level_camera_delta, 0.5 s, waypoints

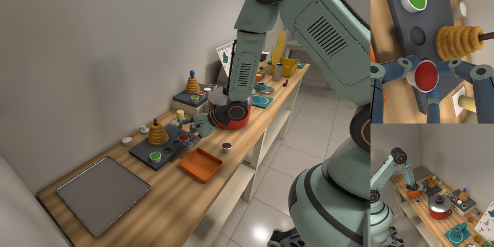R -33 465 611, -76 62 21, -7 -40 91, 32, tips 0 -28 146, 13 8 141, -24 17 146. Base. Camera 545, -3 55 83, 100 5 0

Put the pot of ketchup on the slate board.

R435505482500498500485t500511496i500500500m509485495 B501500500
